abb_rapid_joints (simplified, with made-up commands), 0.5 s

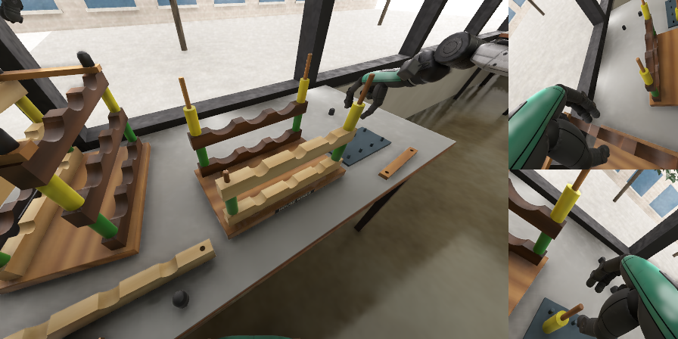R joints 122 55 -108 71 114 -43 -19, 709 -311 926, 17 8 -98, 87 46 18, 41, tips 15 19 124, 24 75 125, 6 75 125, -10 40 66, -21 39 60. L joints 127 68 -63 92 100 -100 5, 491 333 1163, 1 1 -100, -90 43 0, 40, tips 15 -19 124, 23 -74 125, 6 -75 126, -10 -41 66, -22 -39 59. Torso joints 145. Base. Head 0 30. Camera 203 -1 1183, 70 0 -71, 0 -100 0
T_ROB_R: MoveAbsJ [122.0,55.0,-108.1,71.5,114.3,-43.2,-19.4], v10, fine, tool0;
T_ROB_R: g_MoveTo 41.0;
T_ROB_R: Set_thumb [15.1,18.7,124.3];
T_ROB_R: Set_index [24.0,74.7,125.3];
T_ROB_R: Set_middle [5.8,74.8,124.7];
T_ROB_R: Set_ring [-9.7,40.2,65.8];
T_ROB_R: Set_little [-21.3,38.8,59.5];
T_ROB_L: MoveAbsJ [127.3,68.3,-62.9,92.3,99.7,-99.9,4.5], v10, fine, tool0;
T_ROB_L: g_MoveTo 40.3;
T_ROB_L: Set_thumb [15.3,-19.1,124.3];
T_ROB_L: Set_index [23.5,-74.2,125.2];
T_ROB_L: Set_middle [6.4,-74.7,125.6];
T_ROB_L: Set_ring [-9.7,-40.6,65.9];
T_ROB_L: Set_little [-21.6,-39.1,59.3];
Set_torso [145.1];
Set_base [0.0,0.0,0.0];
Set_head [-0.2,30.5];

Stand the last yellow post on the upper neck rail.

T_ROB_R: MoveAbsJ [120.3,55.5,-108.1,72.1,113.8,-41.4,-19.7], v20, fine, tool0;
T_ROB_R: g_MoveTo 35.2;
T_ROB_R: Set_thumb [15.1,24.5,123.8];
T_ROB_R: Set_index [24.0,72.7,125.3];
T_ROB_R: Set_middle [6.3,73.8,125.2];
T_ROB_R: Set_ring [-9.7,40.2,66.0];
T_ROB_R: Set_little [-21.1,38.8,59.5];
T_ROB_L: MoveAbsJ [127.3,68.4,-63.0,92.3,99.7,-99.8,4.5], v10, fine, tool0;
T_ROB_L: g_MoveTo 39.9;
T_ROB_L: Set_thumb [15.2,-19.1,124.3];
T_ROB_L: Set_index [23.4,-74.0,125.2];
T_ROB_L: Set_ring [-9.7,-40.8,66.1];
T_ROB_L: Set_little [-21.4,-39.5,58.9];
Set_base [-0.1,0.0,0.0];
Set_head [-0.2,30.4];
